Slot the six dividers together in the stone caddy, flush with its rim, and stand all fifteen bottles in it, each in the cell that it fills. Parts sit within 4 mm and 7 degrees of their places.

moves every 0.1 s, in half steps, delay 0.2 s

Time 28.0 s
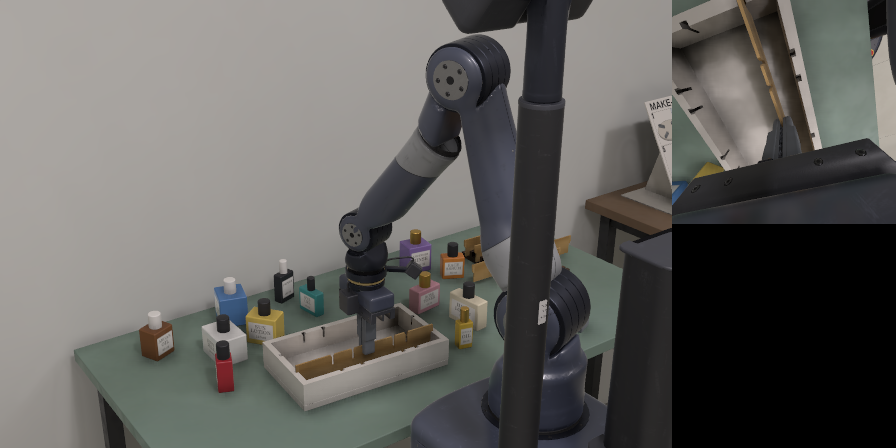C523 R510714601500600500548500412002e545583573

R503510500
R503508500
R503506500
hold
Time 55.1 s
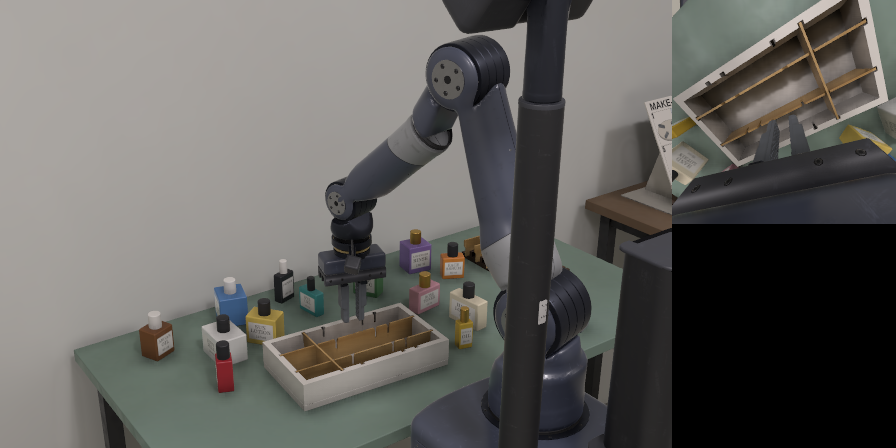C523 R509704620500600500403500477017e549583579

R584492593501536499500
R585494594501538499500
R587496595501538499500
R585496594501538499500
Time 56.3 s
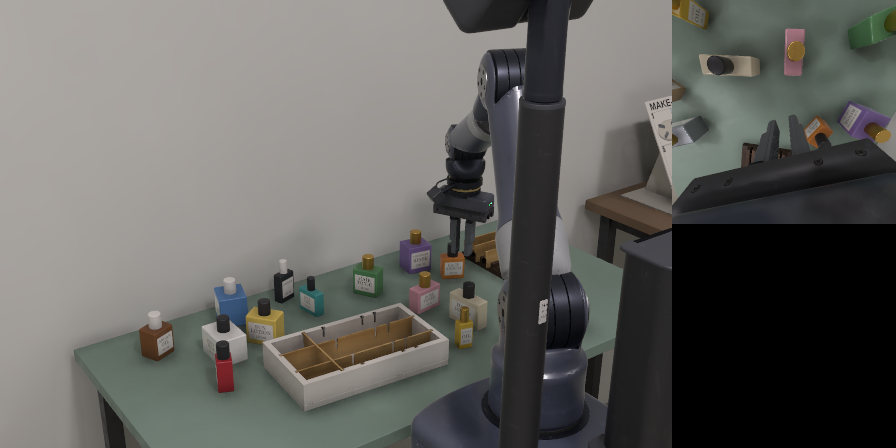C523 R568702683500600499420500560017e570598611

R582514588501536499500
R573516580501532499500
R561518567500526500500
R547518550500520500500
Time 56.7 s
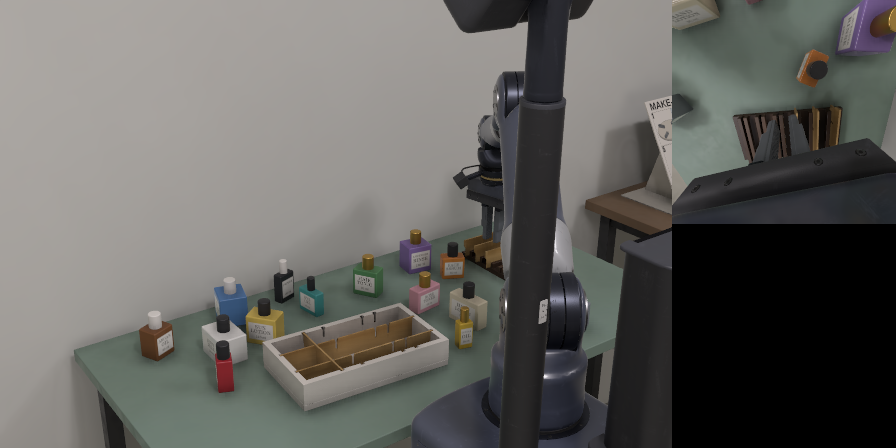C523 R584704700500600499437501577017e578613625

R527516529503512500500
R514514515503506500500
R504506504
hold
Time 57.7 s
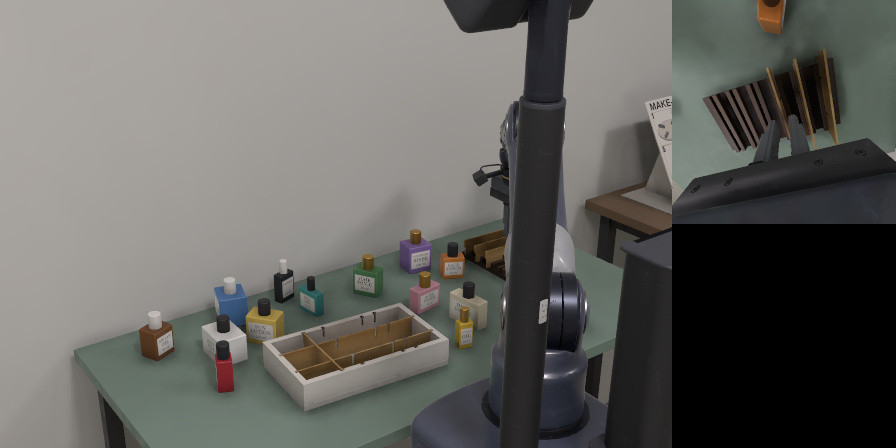C523 R593709710500600500448500585017e582623631

hold
hold
hold
R501508499
R501518499
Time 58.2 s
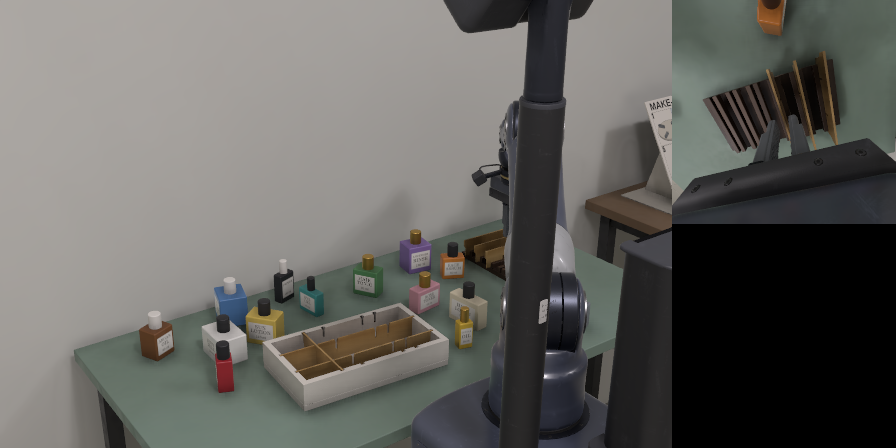C523 R593709710500600500448500585017e582623631

R500524497
R500526497
R501520499
R501512499
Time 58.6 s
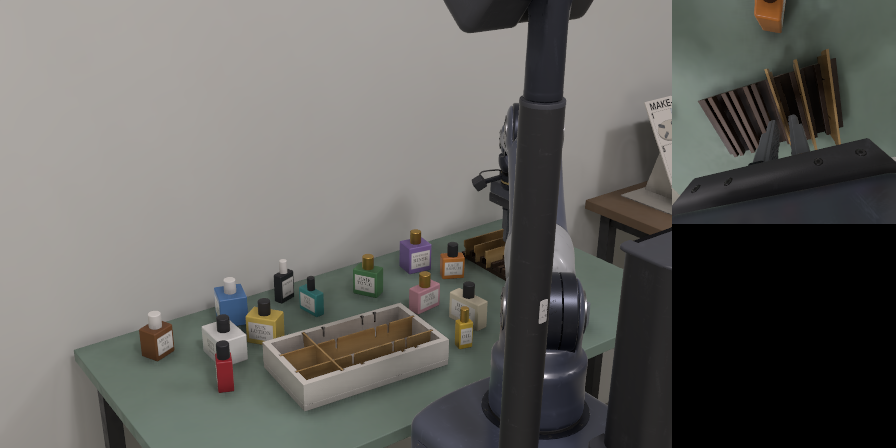C523 R593713710500600500448500585017e582625632

R500506497
hold
hold
R500498497500500500483
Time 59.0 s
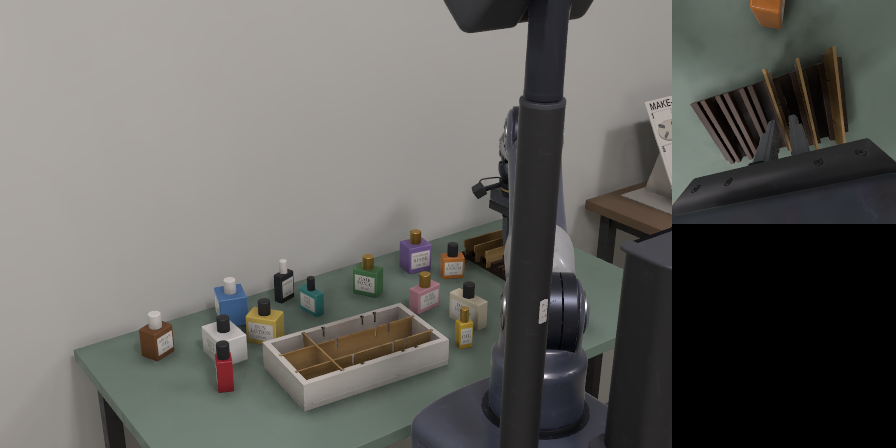C523 R593716710500600500448500585017e582625632

hold
hold
hold
R500498500
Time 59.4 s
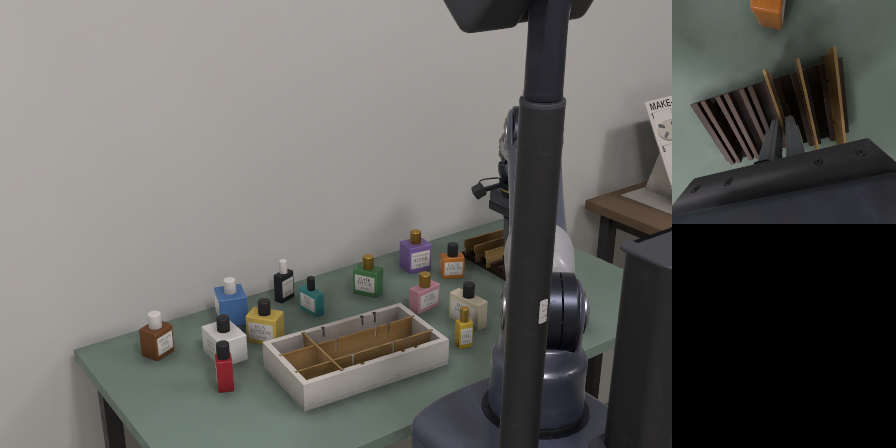C523 R593716710500600500448500585003e582625632

hold
hold
hold
R500484497
R498466496500502500500
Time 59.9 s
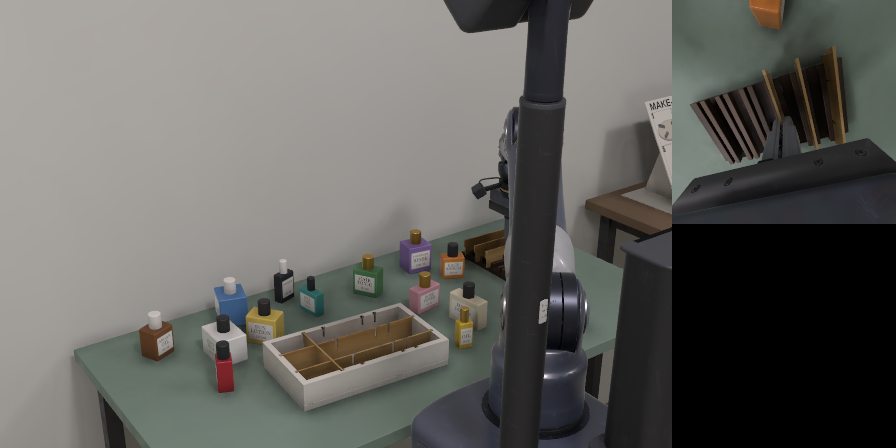C523 R593716710500600500448500585002e582626632

R489448485500506500500
R475440470500512500500
R455440445500522500500
R439448424500532500500
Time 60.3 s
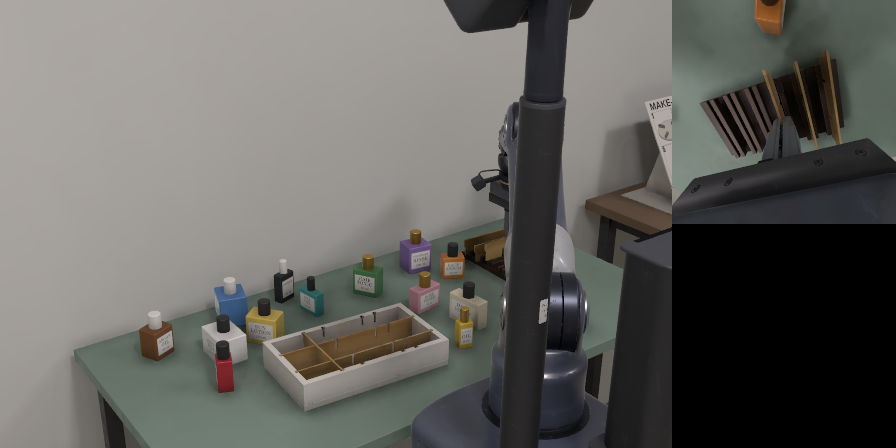C523 R591708708500600500451500587002e581618628

R428458412500536500500
R426468408500538500500
R423474408499540501500
R423478408499538501500
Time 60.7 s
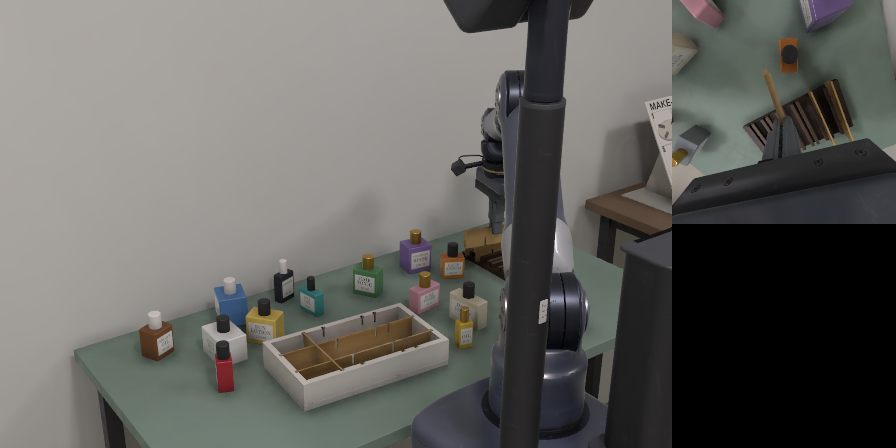C523 R577698692500600500473500596002e573600613

R422480407499540501500
R423484408499540501500
R422488407497540500500
R422490407497540500500
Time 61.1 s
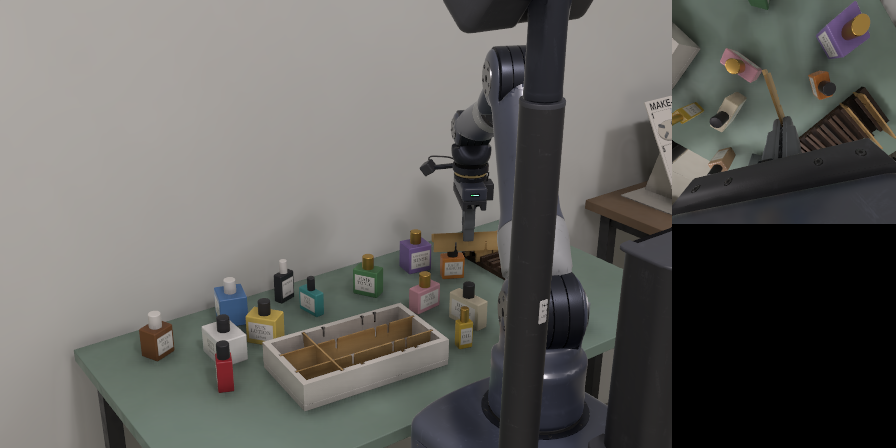C523 R560694673500600501503499600002e566589599

R423492408500538500500
R423494408500538500500
R423496408499540501500
R425498410499540501500
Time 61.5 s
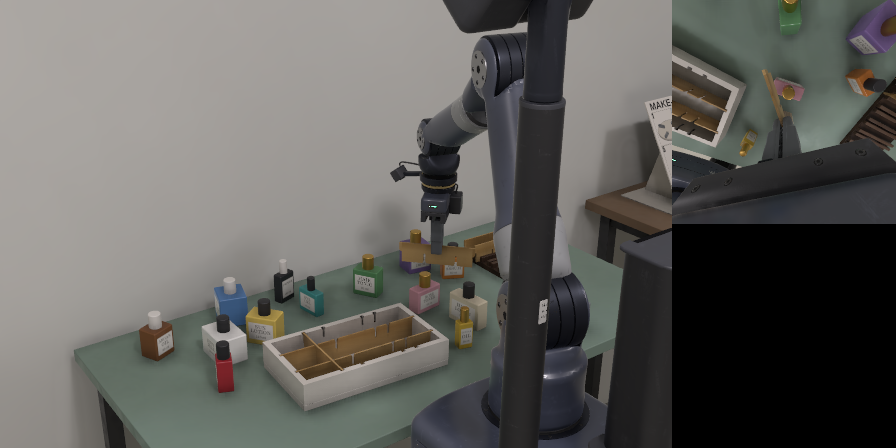C523 R542692653501600501533499595002e561583585

R424500411499540501500
R422504410499540501500
R421510409499540501500
R422514410499538501500
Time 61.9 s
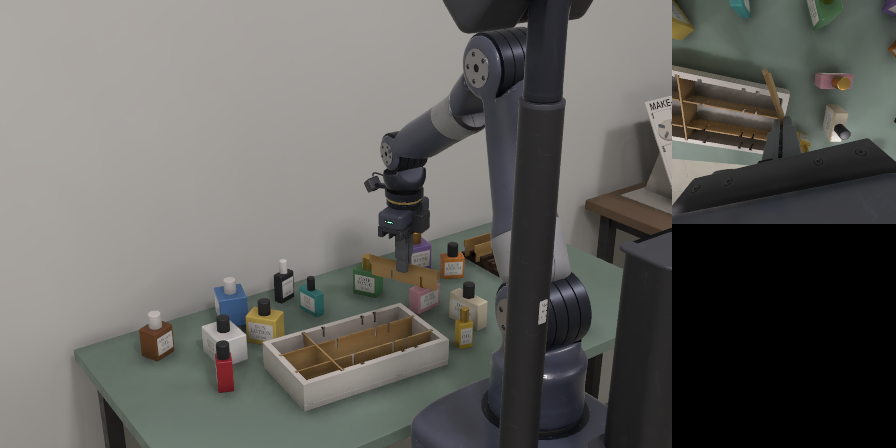C523 R522692631501600500563499578002e558580575

R427518414499536501500
R431524421499536501500
R444530437499528501500
R460534454499520501500
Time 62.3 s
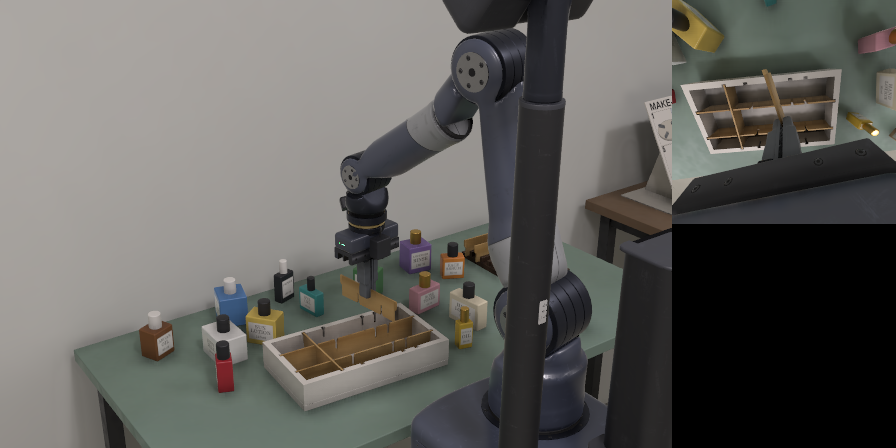C523 R507695614501600500580499559002e552580570

R479532476499512501500
R493524493
R500512500
hold
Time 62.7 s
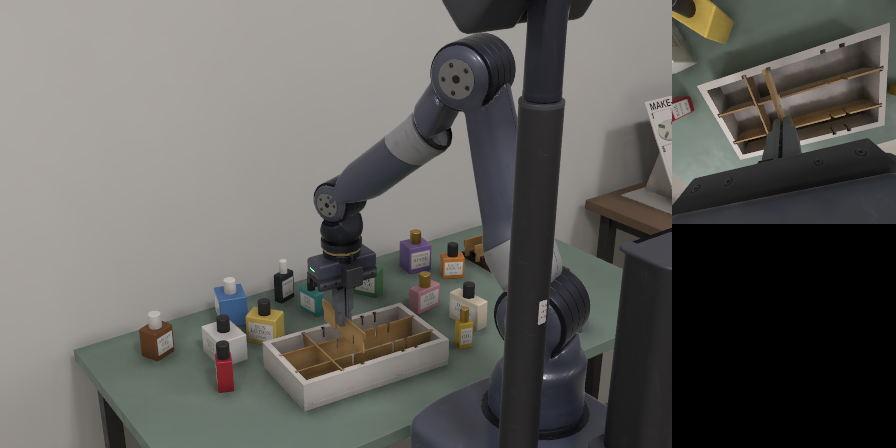C523 R499703605500600500588500548002e546582571

hold
hold
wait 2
R501500501
hold
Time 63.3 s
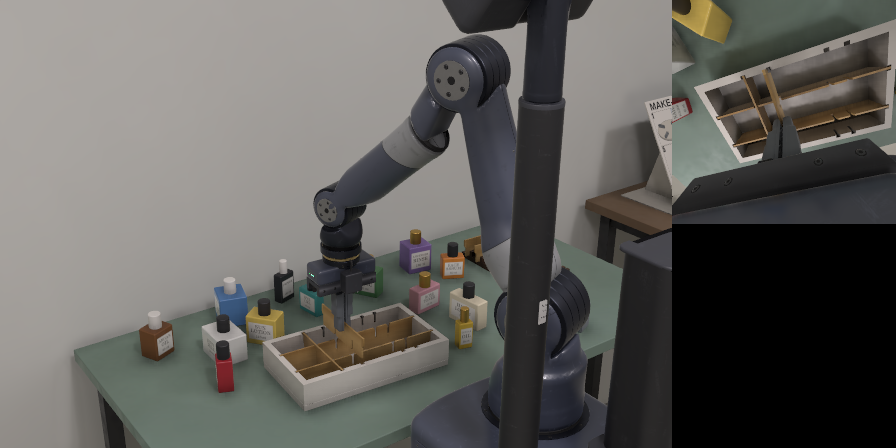C523 R499704606500600500587500548002e545582571

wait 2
R501502501
R501506501499500499500
R501510501497500497500
R501510501497500497500
R503510500497500497500
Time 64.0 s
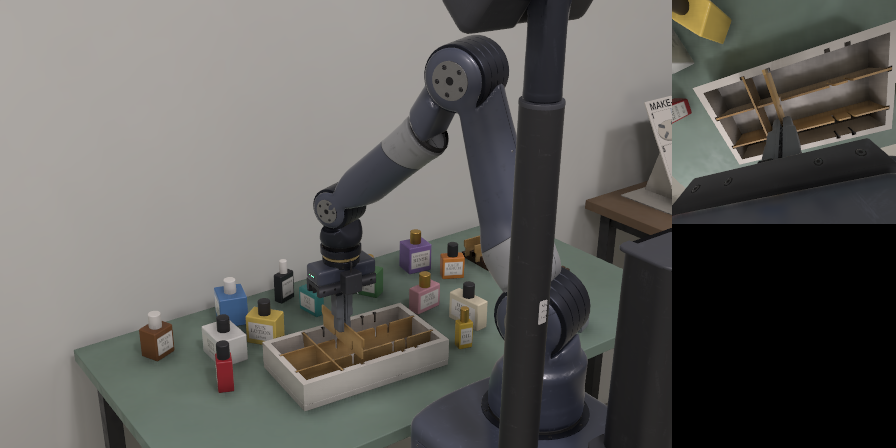C523 R499705606501600499587500549002e544583573

R503510500
R503510500497500500500
R501510499
R501510501
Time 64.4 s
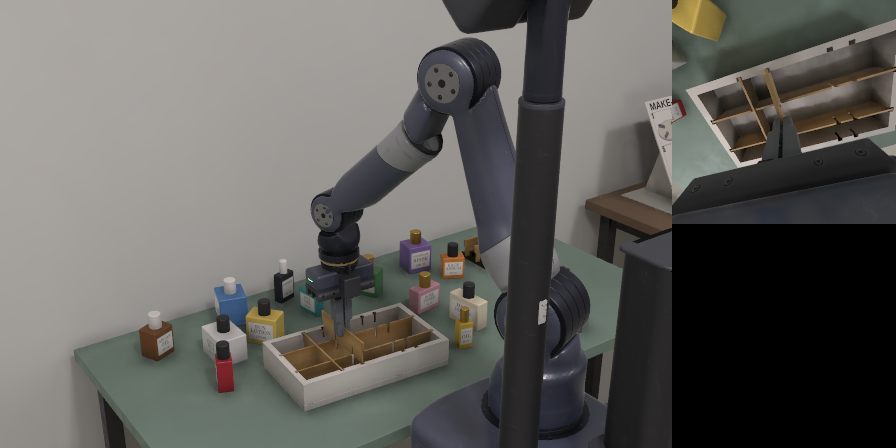C523 R499707606502600497587500549002e542584574

R501512501
R501510501
R501506501
R501504501
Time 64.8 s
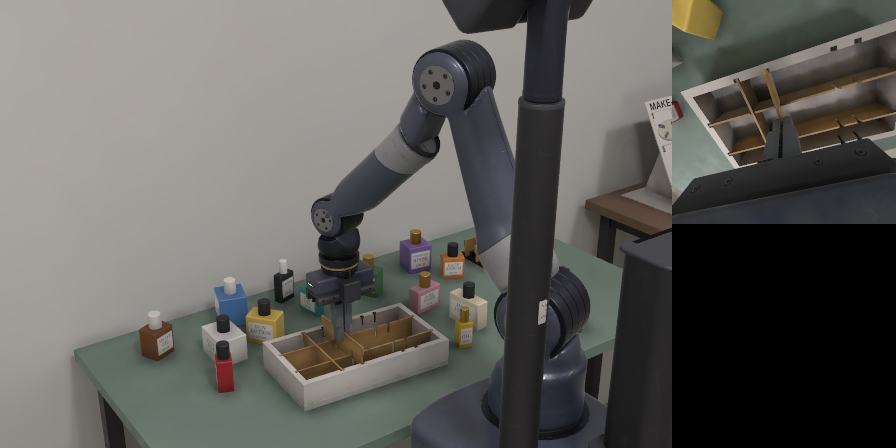C523 R499710606502600496587500548002e540585576

R501504501504500501500
R500506500506500502500
R501508499506500502500
R501510499503500503500
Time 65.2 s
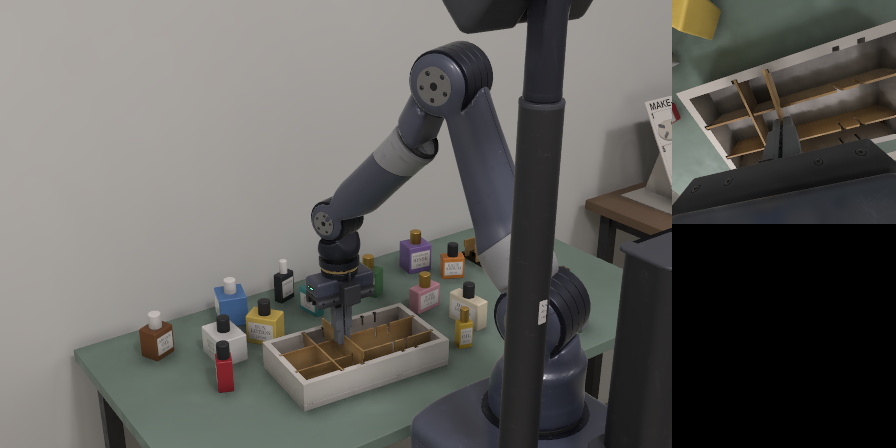C523 R499711606502600498587500549002e540586576

R503510500
R503510500501500501500
R503510500
R503510500
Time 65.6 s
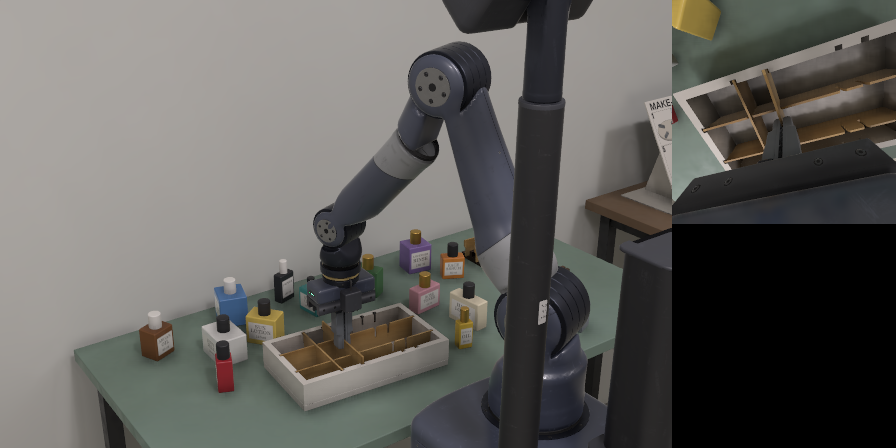C523 R499713606500600500587500548002e539586576

R501510501
R503508500
R503504500
hold
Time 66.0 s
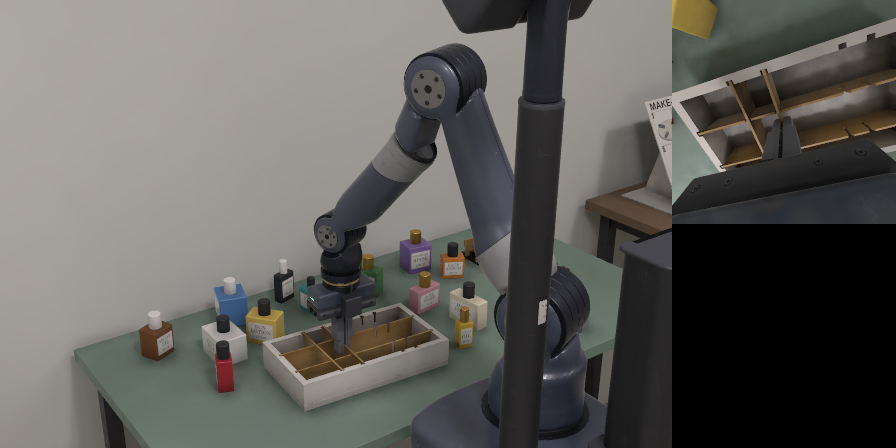C523 R499716606500600501587500548002e538587577

hold
R503500500500500500511
hold
hold
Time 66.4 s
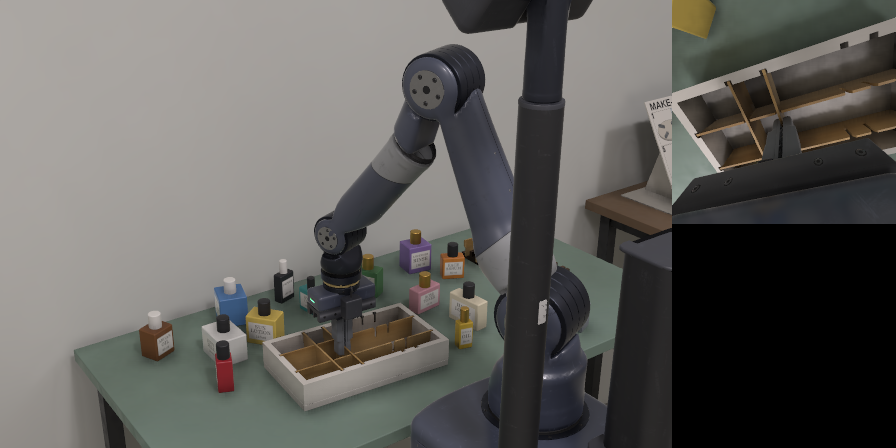C523 R499716606500600500587500548006e538587577

hold
R500496500
R500484500
R503472503
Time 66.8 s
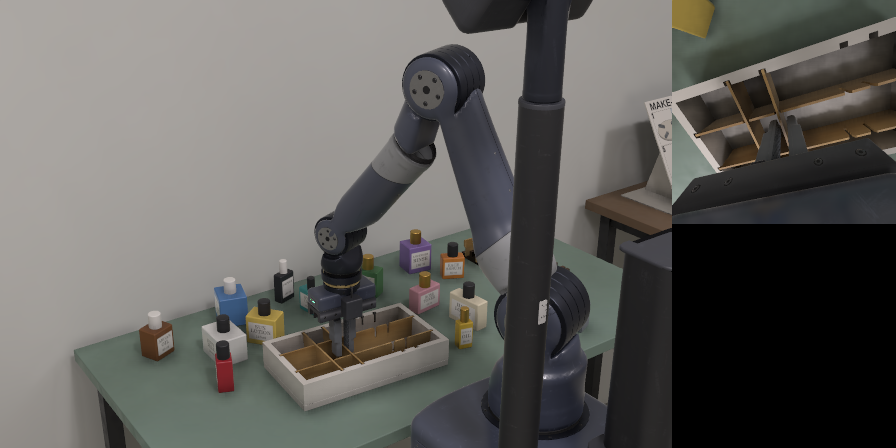C523 R499716606500600500587500548013e538587577

R512464513500494500500
R525462530500488500500
R545466555500478500500
R560472577500468500504
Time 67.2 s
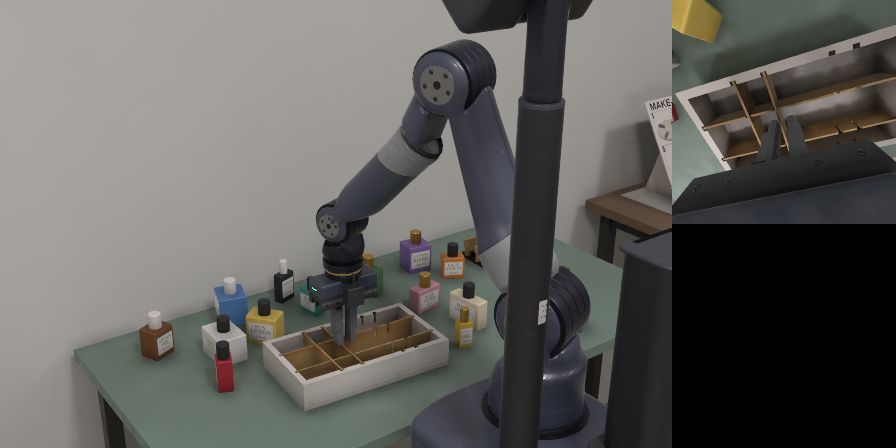C523 R502709609500600501585500552013e543584575

R568478589500464500500
R574482595500462500500
R575488596500462497500
R574490597501462499500
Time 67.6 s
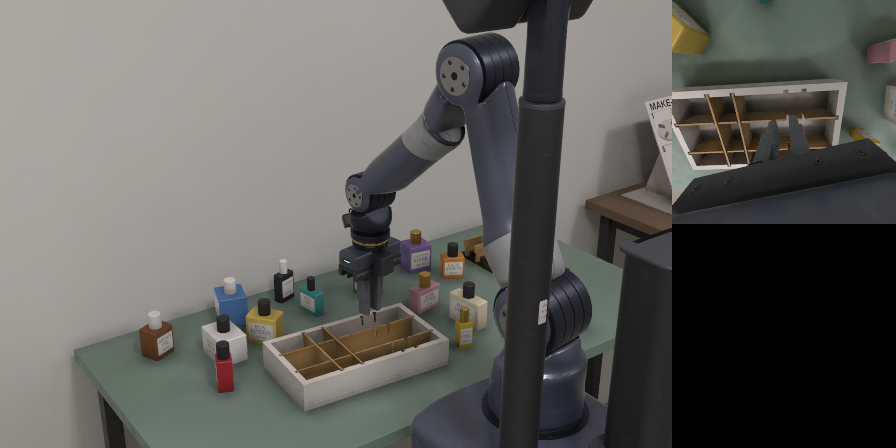C523 R516703627499600500569501573017e551583580

R573492596501460499500
R574494595501460499500
R574494595501462499500
R575496596500462500500
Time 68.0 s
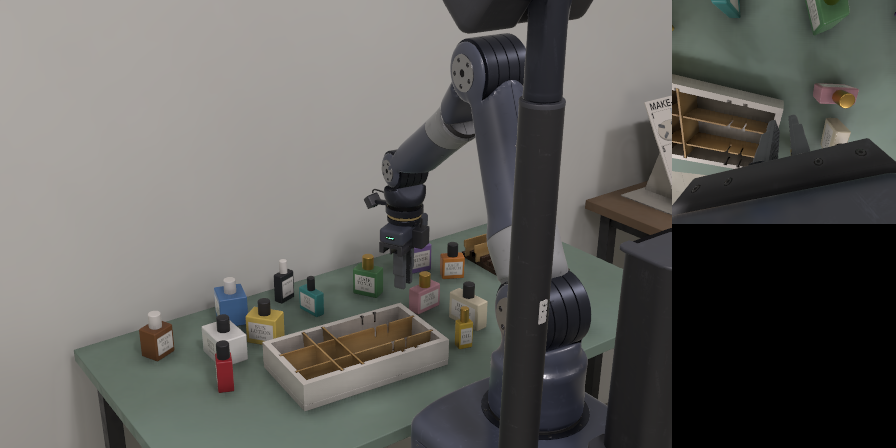C523 R535702650500600500541501591017e557586590

R576498599500460500500
R573500596501460499500
R573500596501460499500
R574502595501462499500
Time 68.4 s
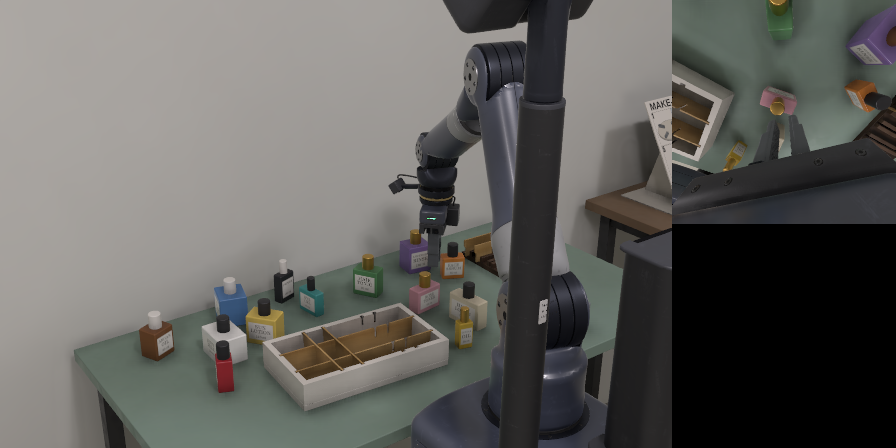C523 R550701669500600499515501599017e563592602

R575504596501462499500
R574506597503460500500
R573506596503460500500
R571508592501462499500
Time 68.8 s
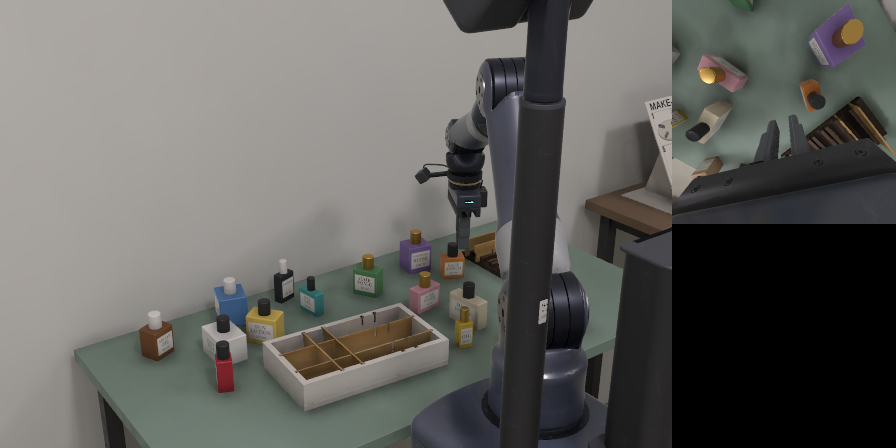C523 R566702690500600499486501599017e569603616

R568512589500464500500
R565516584500466500500
R555518570503470500500
R542518553503478500500
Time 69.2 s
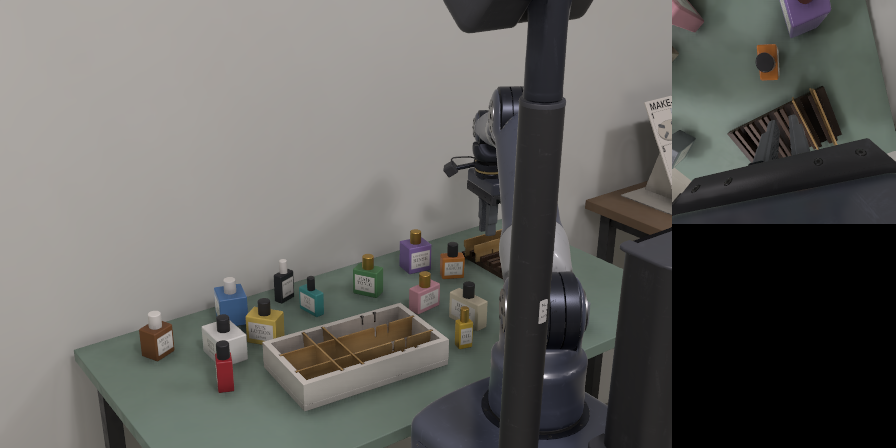C523 R582705709500600499459501591017e577620630

R525518532503486500500
R512514516501494499500
R503506505501498499500
hold
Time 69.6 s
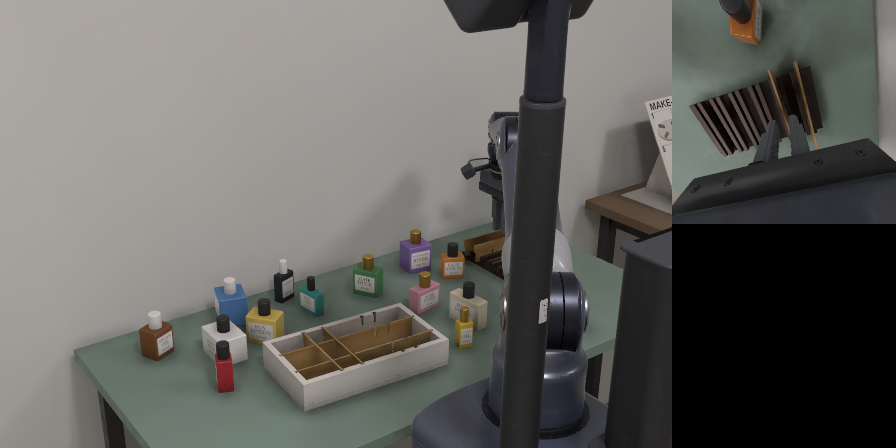C523 R589709718500600499448501586017e580632635

hold
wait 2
R500496497
R498496496
hold
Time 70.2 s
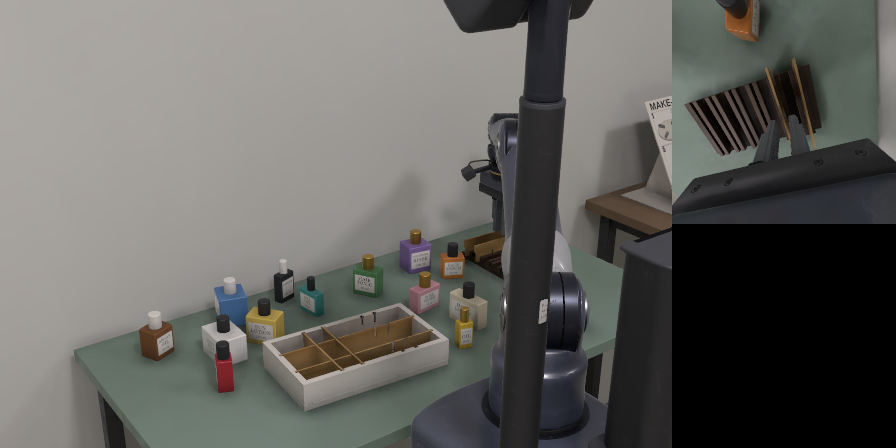C523 R589709718501600500448500585017e580632635

hold
hold
R500508497
R500518497
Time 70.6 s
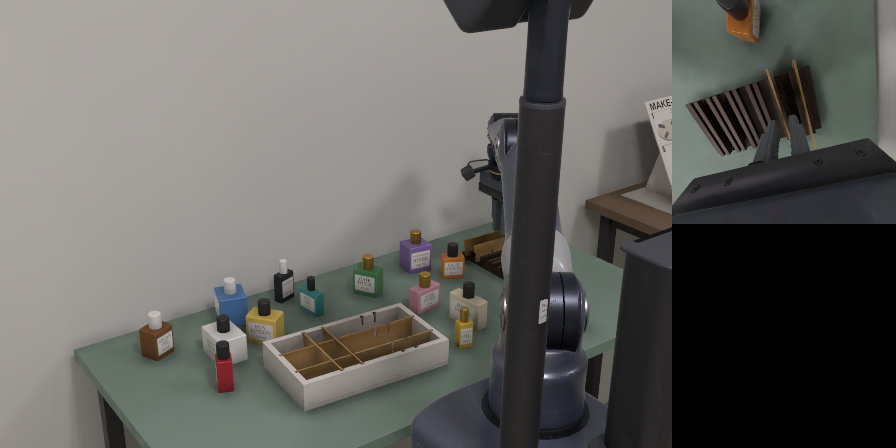C523 R588709718501600500448500586017e580632635

R500524497
R501526499
R501522499
R500514497
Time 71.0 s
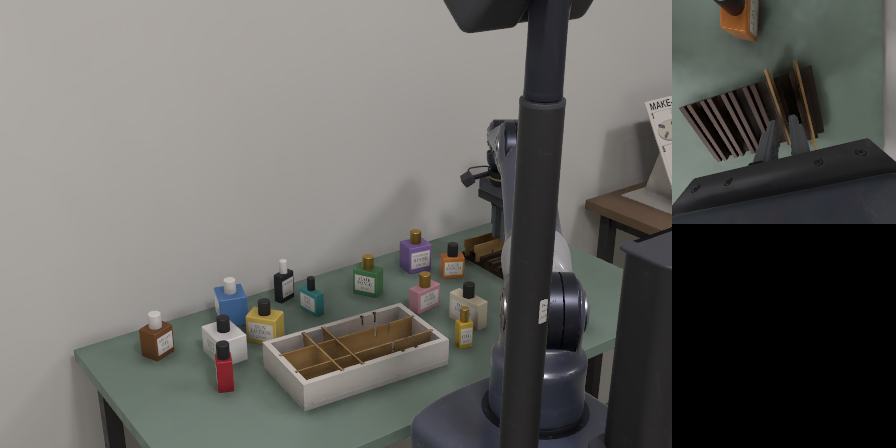C523 R588714718501600500448500585017e580634636

hold
hold
R501498499501500501483
hold
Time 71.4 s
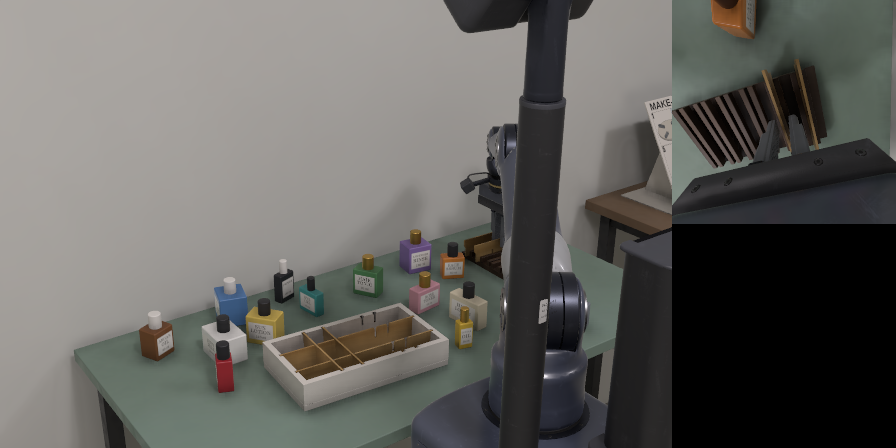C523 R588716718501600500448500586017e580634636

hold
hold
hold
hold
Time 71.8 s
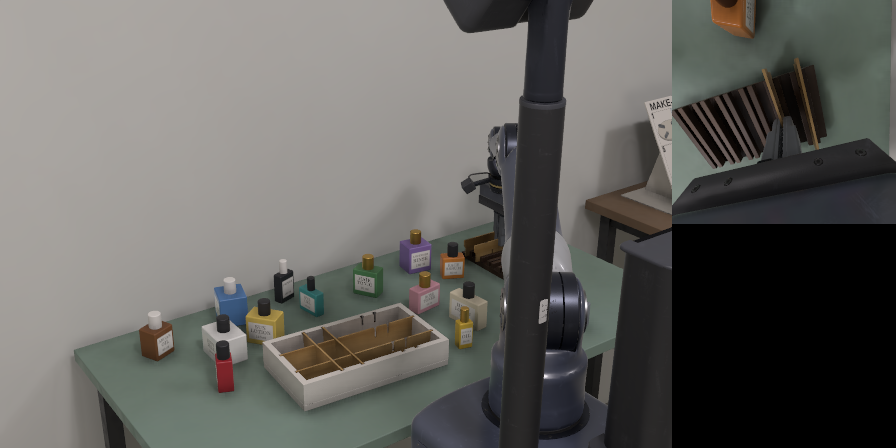C523 R589716718500600500448500586002e580634636

R500482497
R498466496
R490442484500506500500
R481426467500514500500
R462420443500524500500
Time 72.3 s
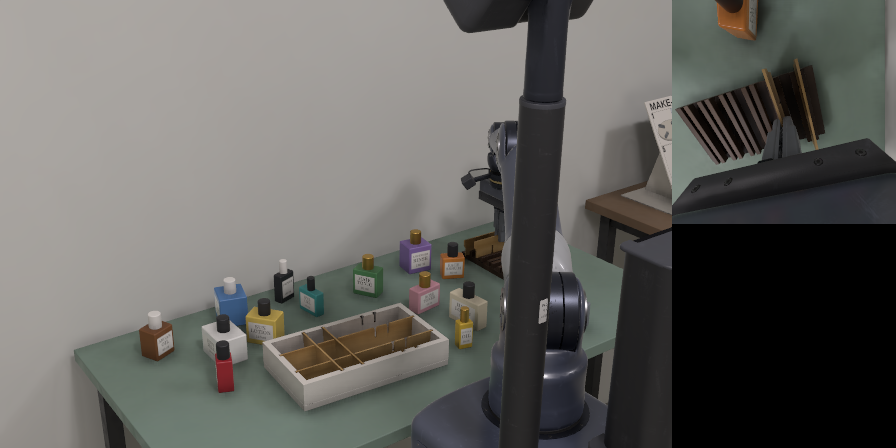C523 R588712717500600500449500586002e580629634

R450432421499534499500
R442446409499540499500
R439458403499542501500
R436466398499542501500
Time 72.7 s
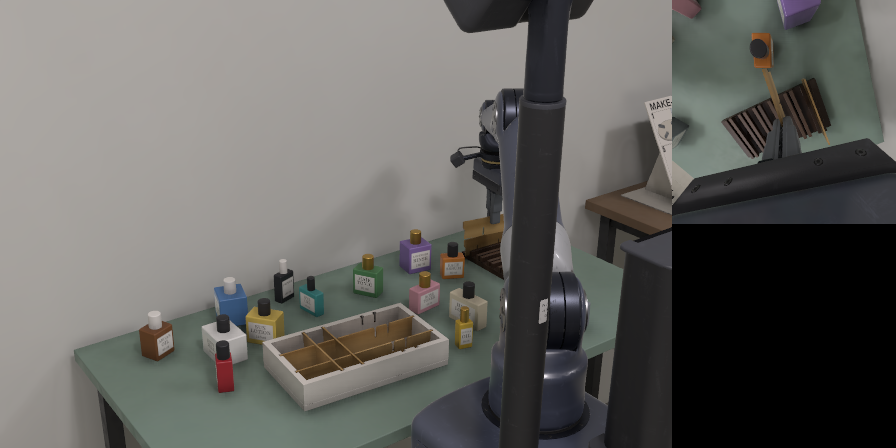C523 R579696704501600501468500595002e574608621

R436472398499544501500
R436476398497546500500
R434482396497546500500
R433488398500544500500
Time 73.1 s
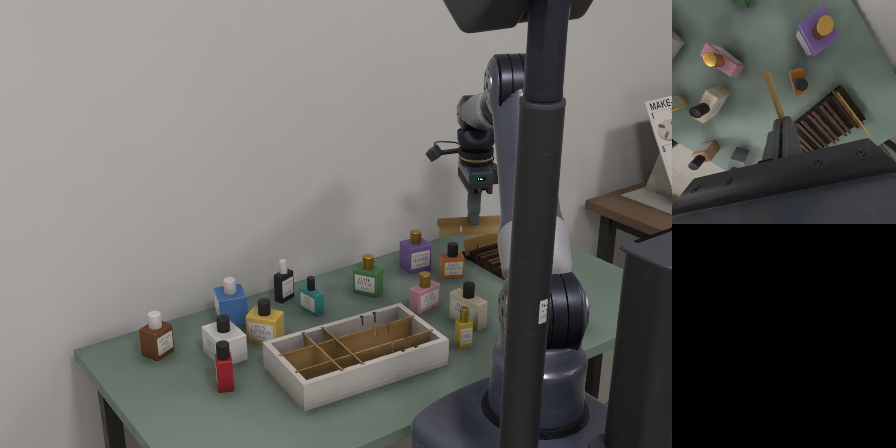C523 R564689683500600500500500600002e568592604

R433490398500544500500
R434494399499546501500
R434498399499546501500
R434504399499544501500
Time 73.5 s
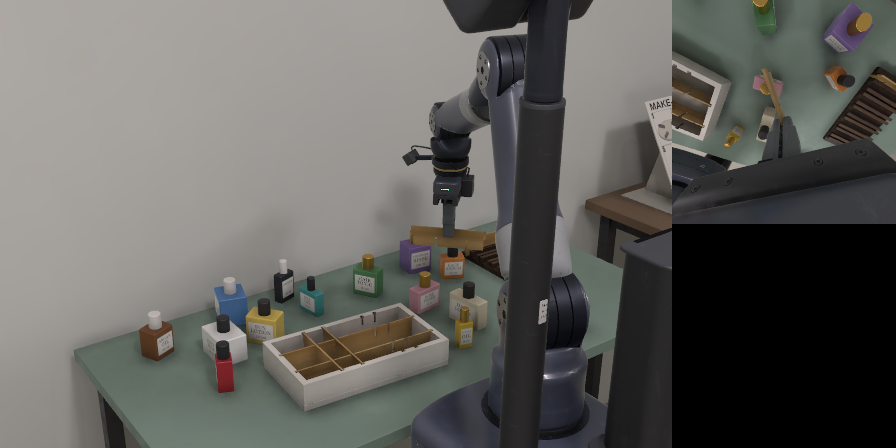C523 R547687658501600500539499592002e564584587

R434508396497544500500
R434514399497546500500
R434522402500544500500
R439532406500542500500
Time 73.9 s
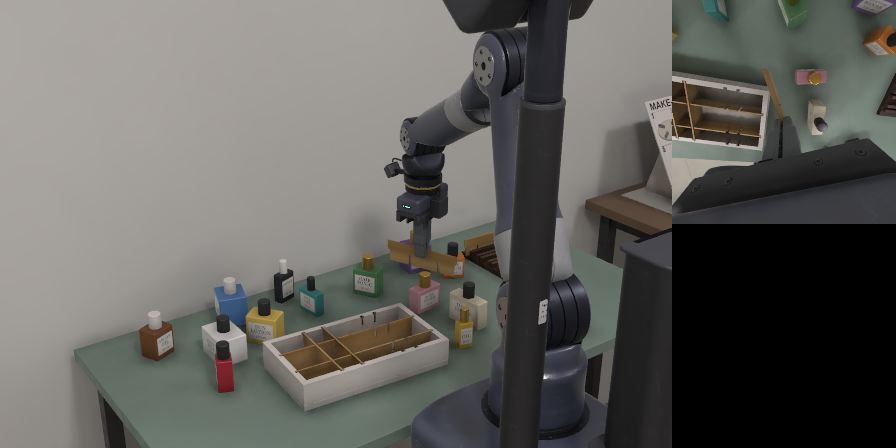C523 R534688638501600500564500577002e561580575

R444540416499538501500
R458546436499528501500
R472548459499518501500
R486538480499510501500
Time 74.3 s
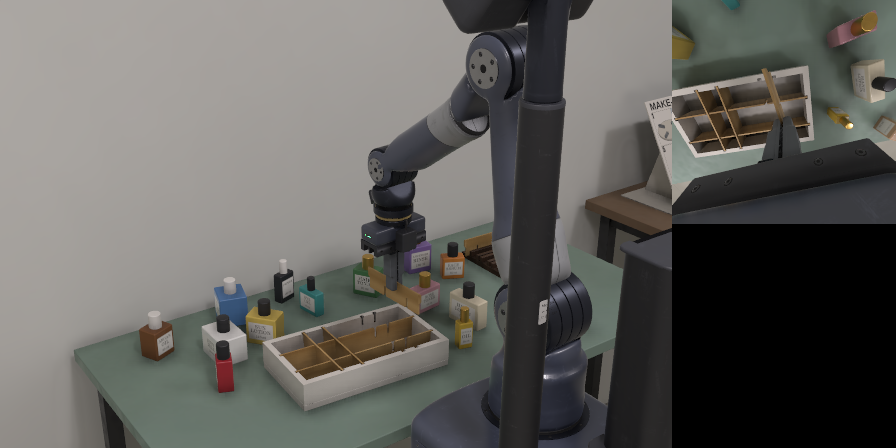C523 R520697618501600500585499552002e557579571

R495526493
R501514499
R500504500
hold
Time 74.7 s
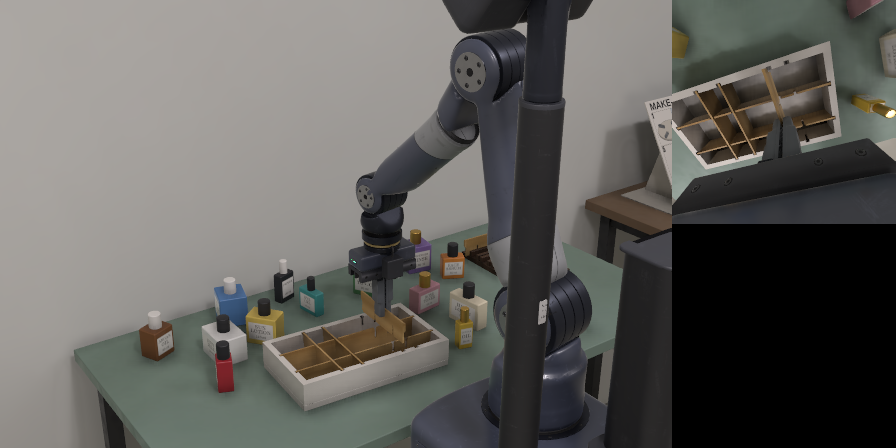C523 R517703615501600499587500548002e554581573

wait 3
R501500501
R503500503
hold
R503500500
hold
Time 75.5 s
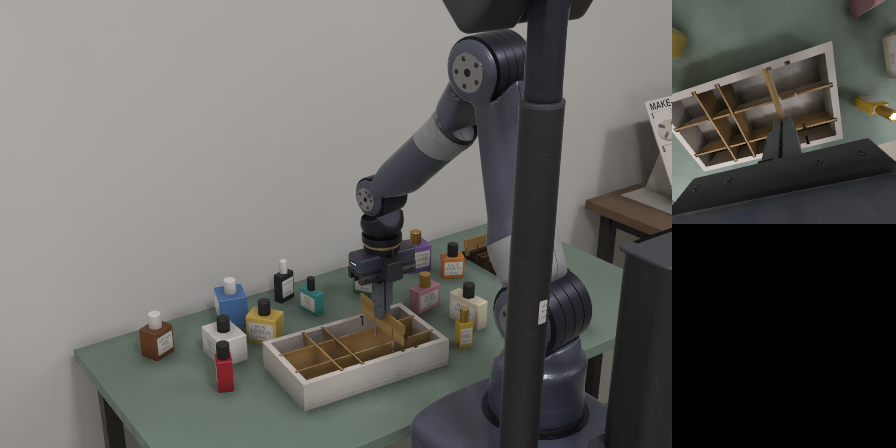C523 R518704615501600499587500549002e553581574

hold
R501502499
R501506499499500499500
R500510500496500499500
R500510500496500499500
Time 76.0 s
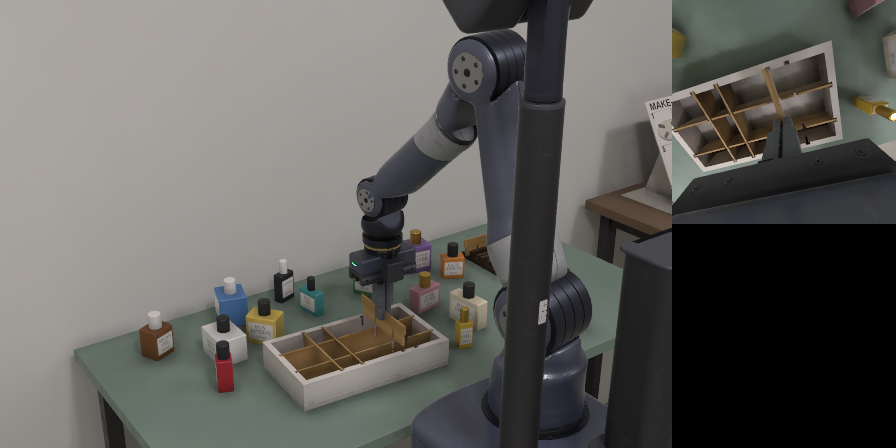C523 R518704615501600499587499549002e553581574

R500510500497500497500
R501510501
R501510501499500499500
R503510500
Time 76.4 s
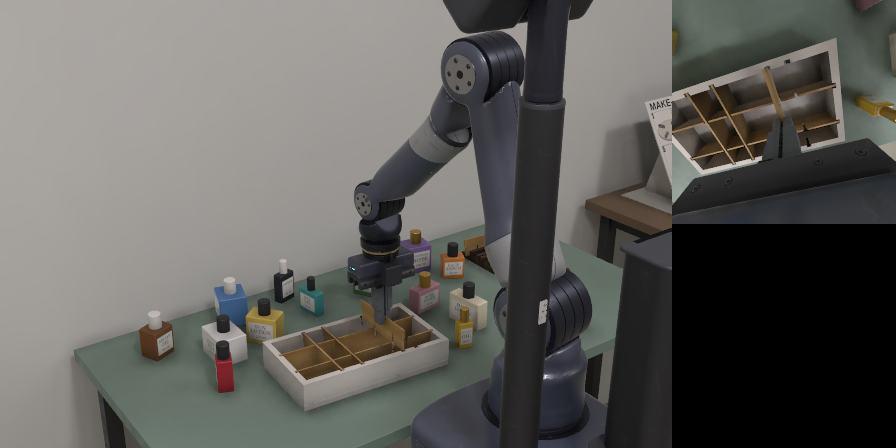C523 R517707615503600496587499549002e551582577

R503510500
R500510500500500500500
R501510501
R500508503
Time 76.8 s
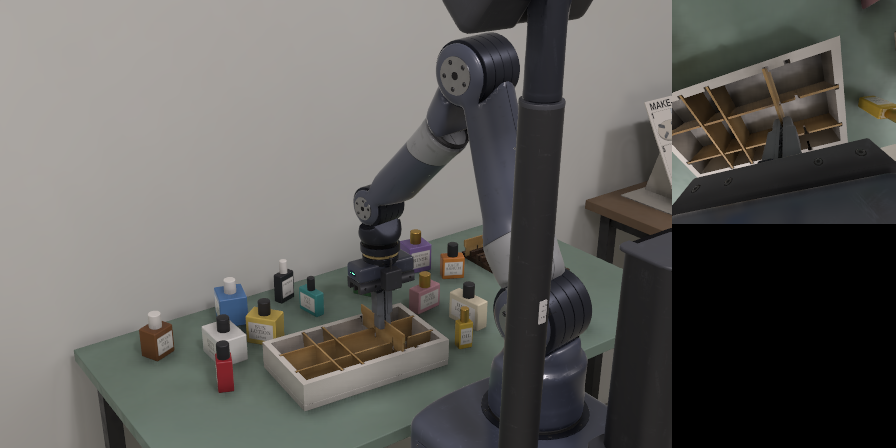C523 R517709615503600496587500548002e549583579

R500504503501500501500
R500504500503500503500
R501506499504500504500
R501508499506500502500
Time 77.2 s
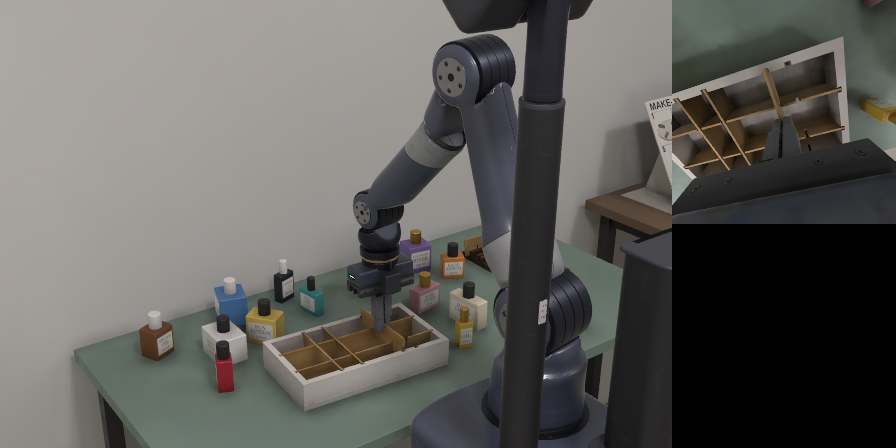C523 R517711616502600497588500548002e549584579

R503508497504500501500
R503510497501500501500
R503510500
R503510500
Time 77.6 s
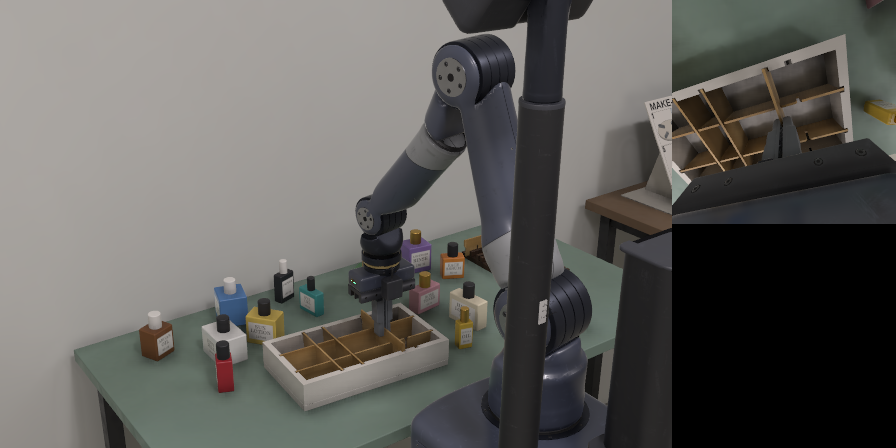C523 R517713615501600500588500548002e548584580

R503510500
R503510500
R501508501
R501506501
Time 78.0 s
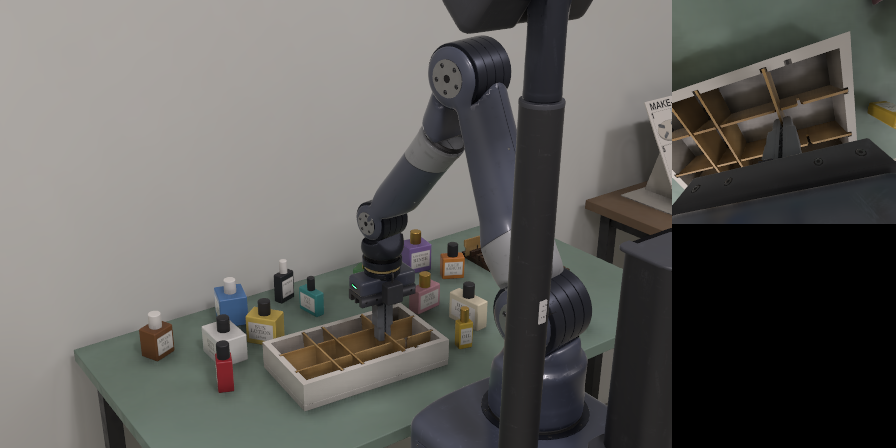C523 R517715615501600499588500548002e547585581

hold
hold
R501500501500500500500
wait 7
R501500501500500500511
hold
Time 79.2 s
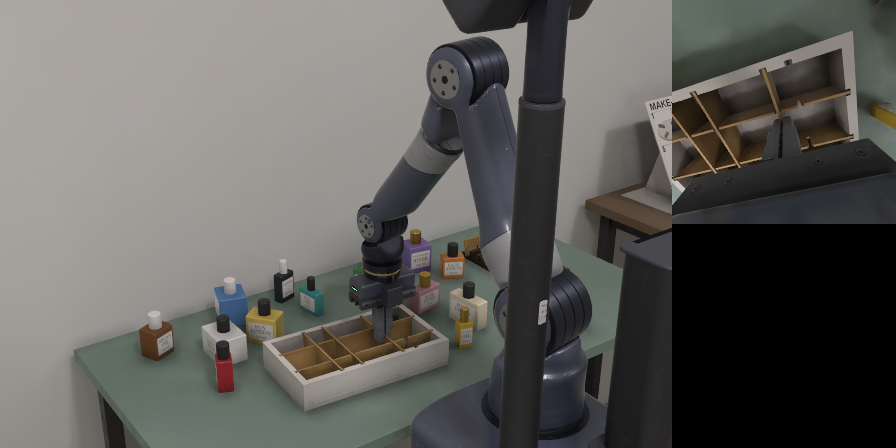C523 R517716615500600500588500548002e546585581

hold
R501498499
hold
R501488499
R503476500
